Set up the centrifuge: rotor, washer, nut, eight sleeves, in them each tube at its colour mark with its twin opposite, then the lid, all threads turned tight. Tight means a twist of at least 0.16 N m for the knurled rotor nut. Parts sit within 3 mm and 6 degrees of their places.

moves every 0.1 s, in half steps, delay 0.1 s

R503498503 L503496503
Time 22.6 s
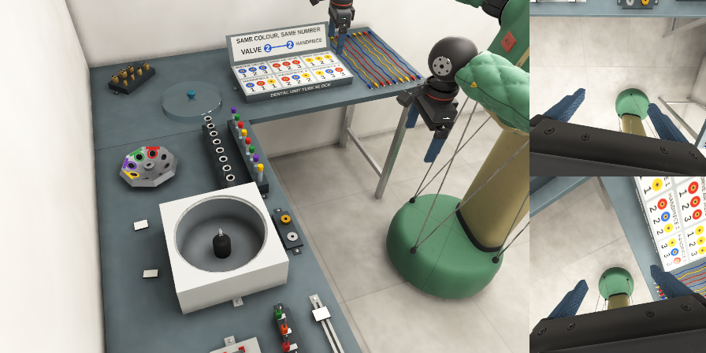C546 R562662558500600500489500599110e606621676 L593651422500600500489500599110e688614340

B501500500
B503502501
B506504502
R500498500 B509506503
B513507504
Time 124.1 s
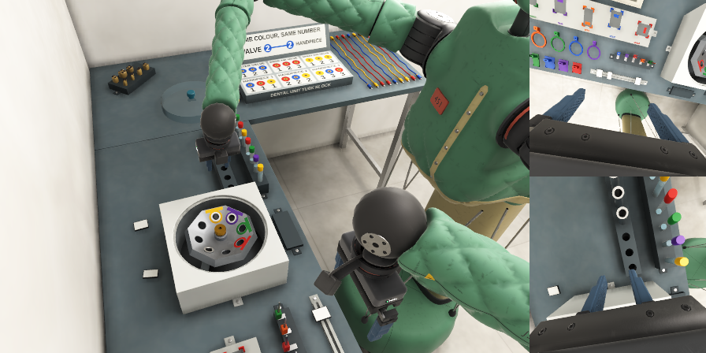C546 R469700454492597523595500533039e497609565 L541651322500600500468500595110e651614262

R494498612484500493500e556520619
R495502606482500493500
R498520580482500495500
R499542556482500493500
R499554526486500495500
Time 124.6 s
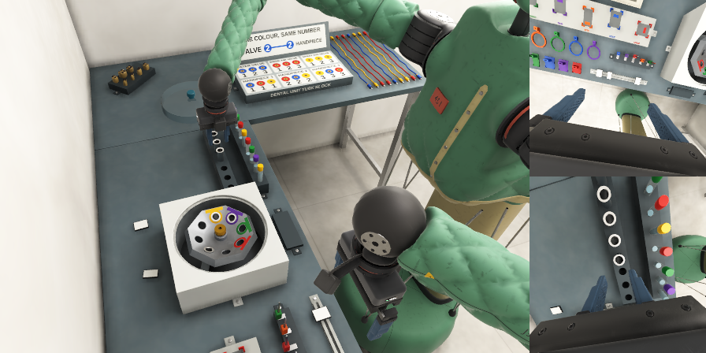C546 R467702478497600508595501533039e510614589 L541651323500600500468500595110e651614262

R500554508490500497500
R502544498494500498500e492518492
R504532500
R502514500
hold
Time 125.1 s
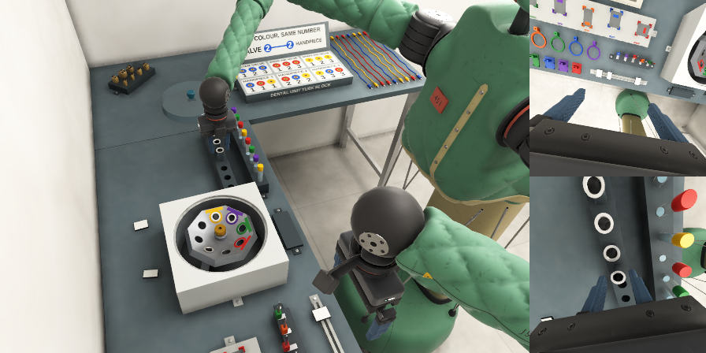C546 R467715481500600500595500533039e513621594 L540651322500600500469500595110e650614262

hold
hold
R502498502500500500461
hold
hold
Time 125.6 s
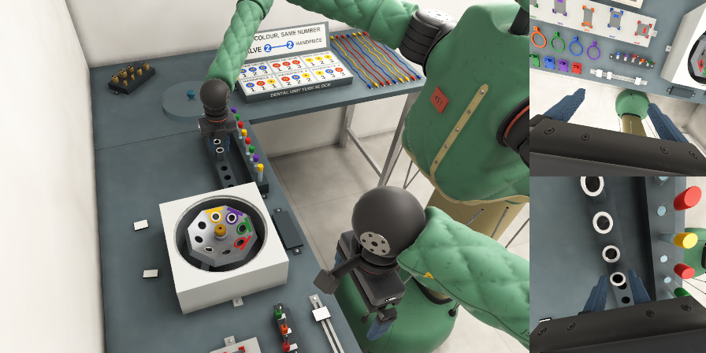C546 R467716481500600500595500533026e512621594 L541651322500600500469500595110e651614262

hold
R502494502
R502482502
R502466502
R500438500
R502414498
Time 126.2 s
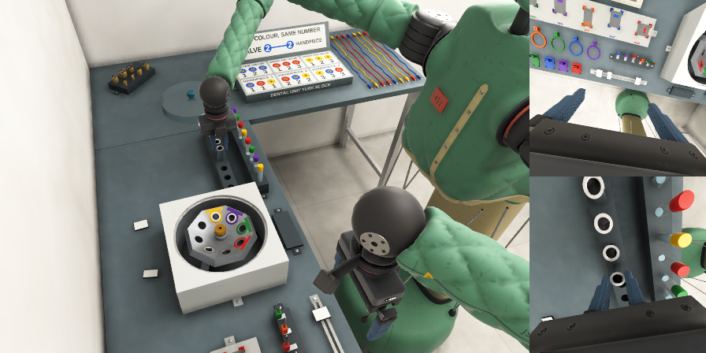C546 R467713482500600500595500533025e513620594 L541651322500600500469500595110e651614262

R503402486498500498500e497464490
R506404466494500496500e489466479
R508424431486500495500e476476463
R511442401480500493500
R510454387478500493500
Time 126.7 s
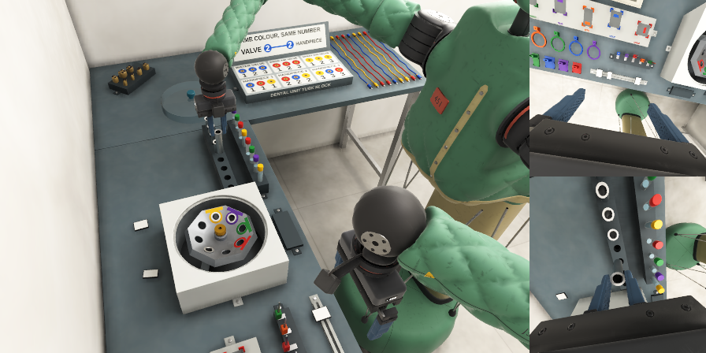C546 R468691474502600495595500533025e513612593 L541651323500600500468500595110e651614262

R512458383476500491500
R514470383476500491500e456502430
R516482381478500493500e454504422
R514494383480500495500e454514418
R514502381482500495500e453522414
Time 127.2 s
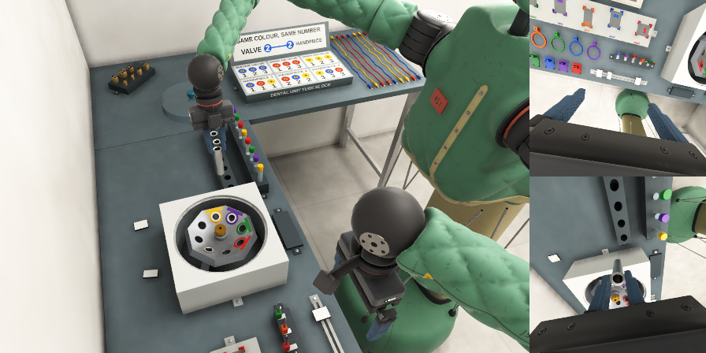C546 R471682443509597476594500533025e503611577 L541651322500600500469500595110e651614262

R514506385482502495500e457524412
R514504383482502495500e461524414
R514504385482500495500e463530410
R514504389482500495500e467532414
R513516399484500495500e472536421
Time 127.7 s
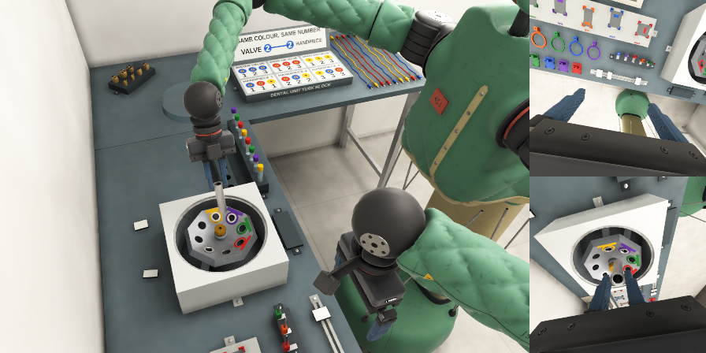C546 R474684412514591461595500533025e493616556 L541651322500600500468500595110e651614262

R510528419488500497500e478536433
R508536454492500498500
R505534484
R502520500
R502506504
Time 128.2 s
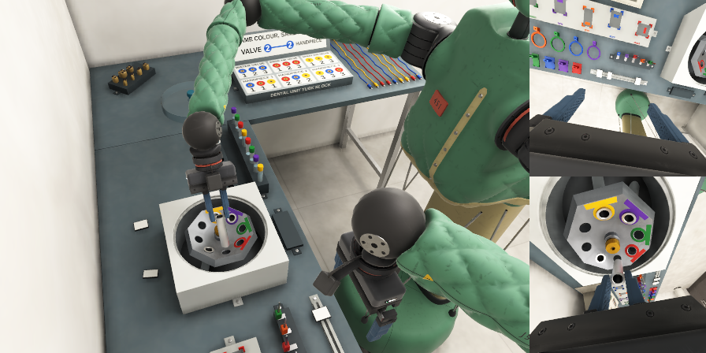C546 R476691394516587453595500533025e489622543 L541651322500600500469500595110e650615262

hold
hold
R504506498500502502500
R506518492
R507530486
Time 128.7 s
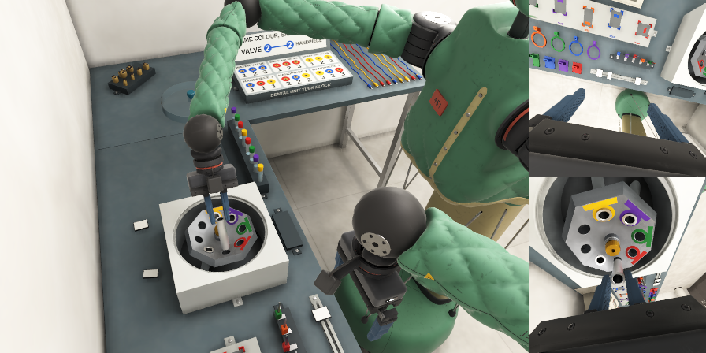C546 R477693393516587453595500532025e488623543 L541651322500600500468500595110e651615262

R509540480
R513552473
R514560467
R513550473
R509534482e494522466
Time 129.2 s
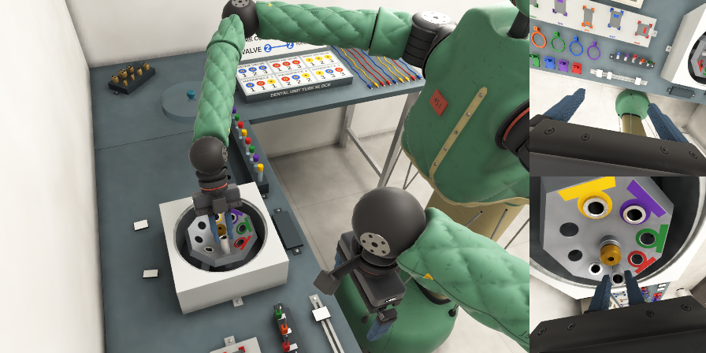C546 R479705387515587453595501532025e487629536 L541651322500600500468500595110e650615262

R506518492
R504506498498500500510
R504500502500500500505
R502498502
hold
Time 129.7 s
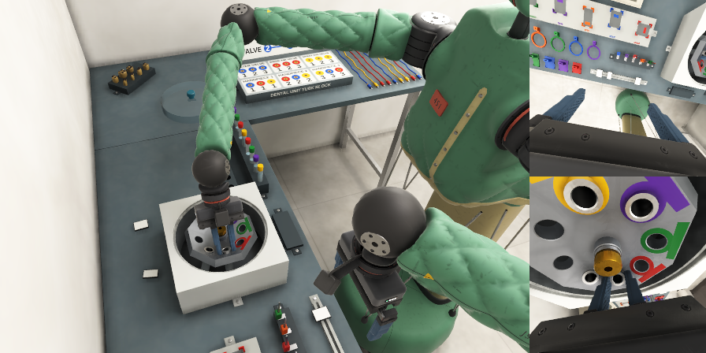C546 R480711384515587453595501532029e486631532 L541651322500600500469500595110e650615262

hold
hold
hold
R500484508
R499468516498500500509
R496448530500498502500
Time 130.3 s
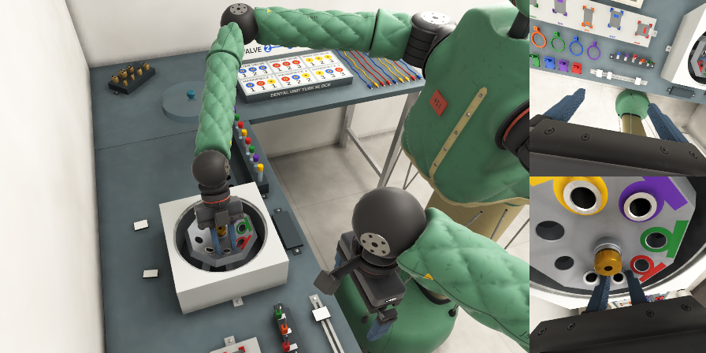C546 R480709384515587453595501532030e486630534 L541651322500600500468500595110e650615262

R493442548502494502500
R488456577506488506500
R487482603508482508500e515490563
R486496615511480509500e517492565
R486500617513478509500e519494565
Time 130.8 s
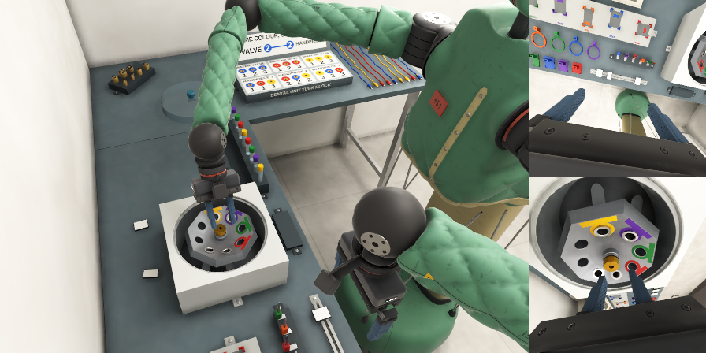C546 R477700402516590458591503541039e490625550 L541651322500600500469500595110e650615262

R486498617513478509500e521494563
R486500617512478509500e526494569
R484498619513478509500e528496569
R486500619513478509500e529494567
R486498617513478509500e529492559
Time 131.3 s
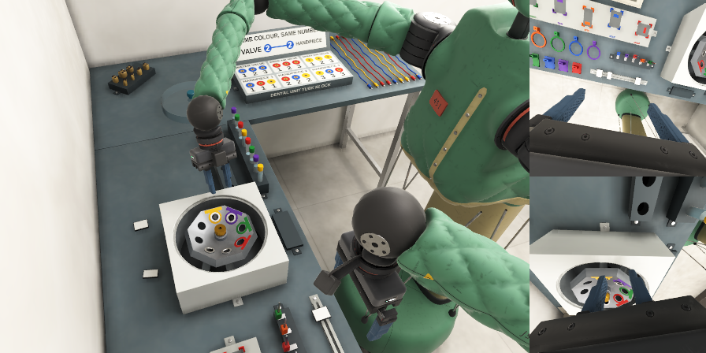C546 R473700433515595471581506559039e498622571 L541651322500600500468500595110e651615262

R484498617513478509500e531498558
R484498615513480509500e533500558
R484498619513480509500e537496560
R484498617511478509500
R484498619513478509500
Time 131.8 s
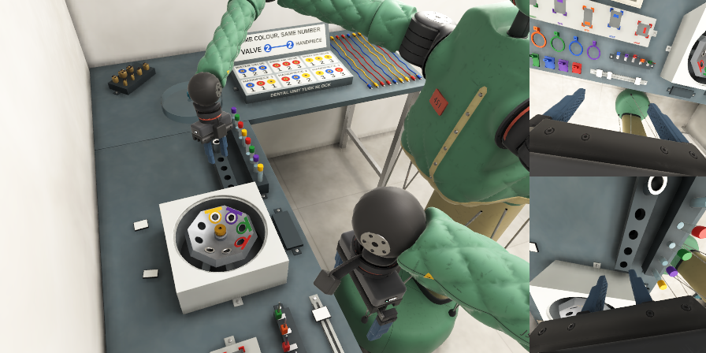C546 R469700460511598482569505572039e507620586 L541651322500600500469500595110e651615262

R484498619513478509500
R486502609513478509500e539498548
R488520585513478511500
R491540557513480511500
R495552526510484507500
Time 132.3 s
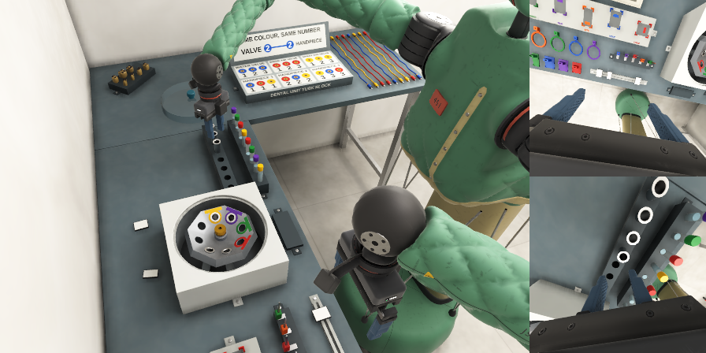C546 R465702488504600494553503585039e519621602 L541651323500600500468500595110e650615262

R499554510508488506500
R502548502504492504500
R502530500
R502514500
hold
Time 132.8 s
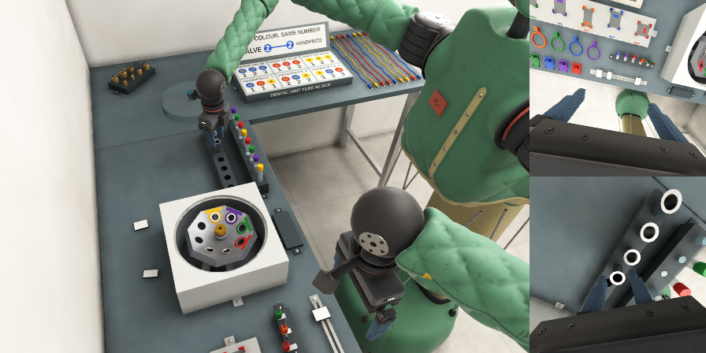C546 R464715492500600500544500590039e518625601 L540651322500600500469500595110e650615262

R502498500
hold
hold
hold
R502496502500500500461
hold
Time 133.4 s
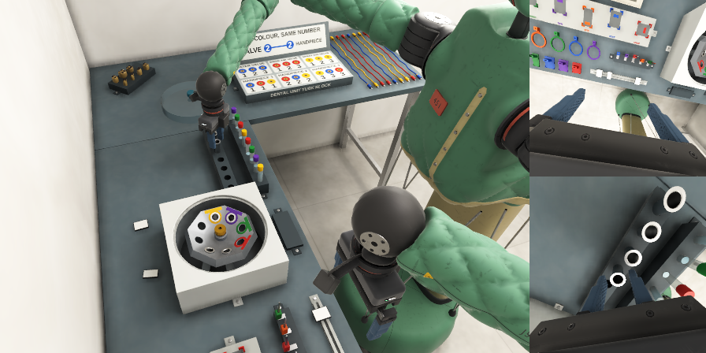C546 R464716492500600500544500590039e518625601 L541651322500600500469500595110e650615262

hold
R502498500
R502492500
R502478500
R502456502e496482492
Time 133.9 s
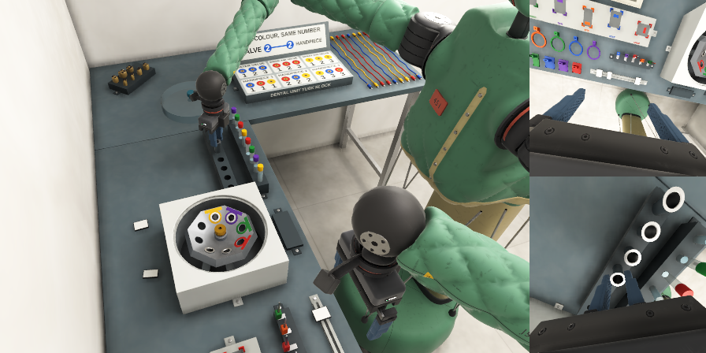C546 R464715492500600500544500590024e518625601 L541651323500600500468500595110e650615262

R502434502
R502416496
R503410488502500502500
R506420466502500504500
R509442435504500508500e459468448
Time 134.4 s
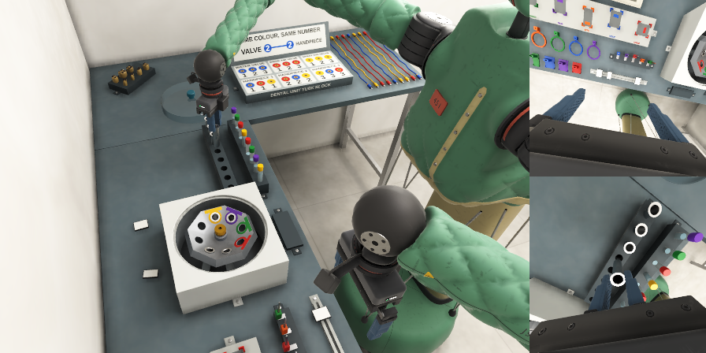C546 R464696490499600501544500590024e520619602 L541651323500600500468500595110e650615262

R509460409507500512500e442466423
R511470397507500514500e437468411
R513474395507500514500e439470405
R513472399507500514500
R513472397507500516500
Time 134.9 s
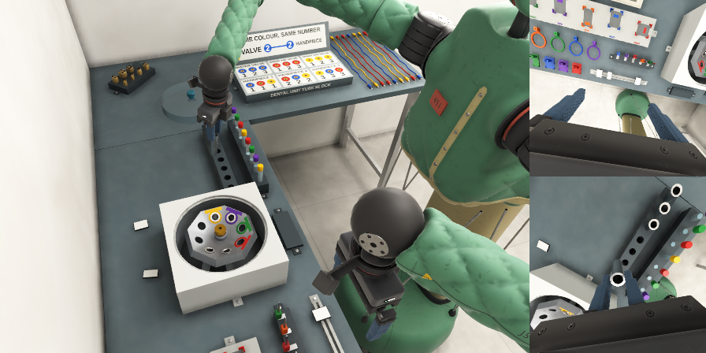C546 R466687463487599507544499590024e505609580 L541651322500600500469500595110e650615262

R513474399505500514500
R513478399505498514500e452478386
R513484399507500516500e456476380
R513492399507500516500e461476374
R513500399507500516500e465488374
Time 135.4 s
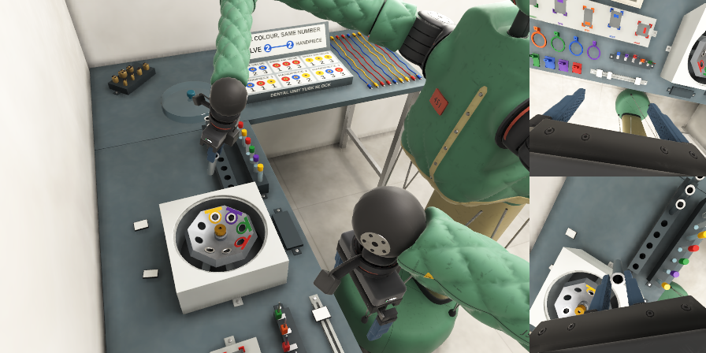C546 R469682438475596513544500590024e496603557 L541651322500600500469500595110e650615262

R511500399507500518500e469494371
R513502397507500518500e475494365
R513504399507498518500
R513502401507498518500
R511510413507500516500
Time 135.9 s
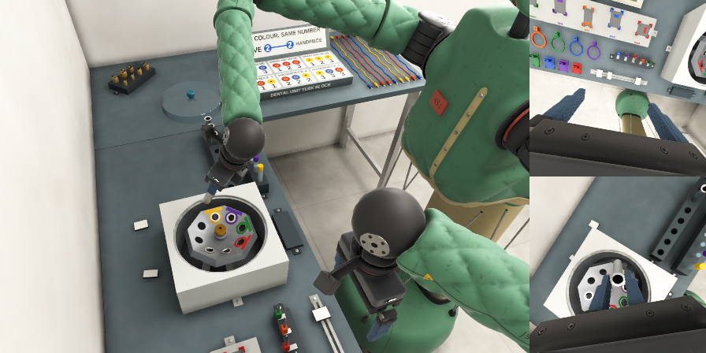C546 R472684410461590519544500590024e489599525 L541651322500600500468500595110e650615262

R505524440505500510500
R498534466502500506500
R495534490
R496524504
R500512506
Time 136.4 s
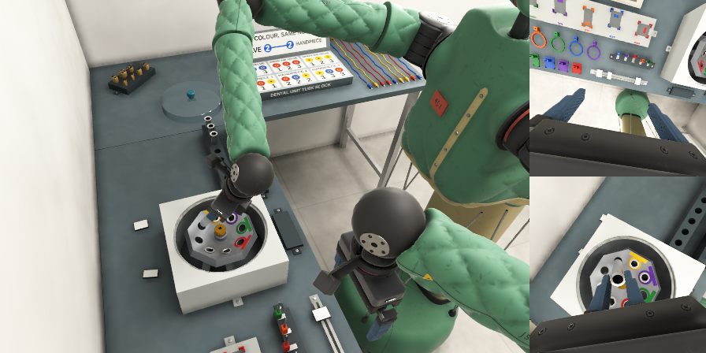C546 R472691399455587522544500590024e488602507 L541651322500600500469500595110e650615262

hold
hold
hold
R496506504
R488516509
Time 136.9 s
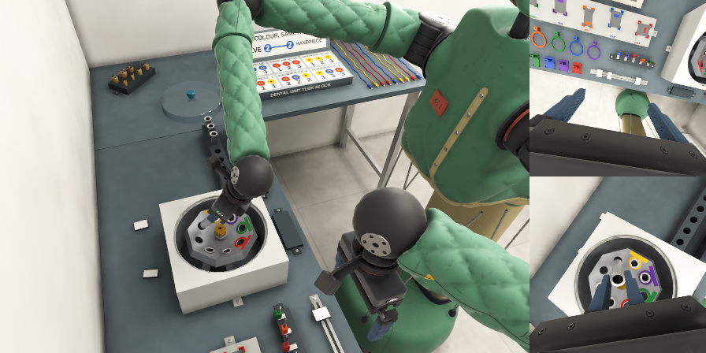C546 R472692398455587522544500590024e488603506 L541651322500600500468500595110e650615262

R483530513
R479540515
R473554517
R469558518e494540492
R475550515e495532490
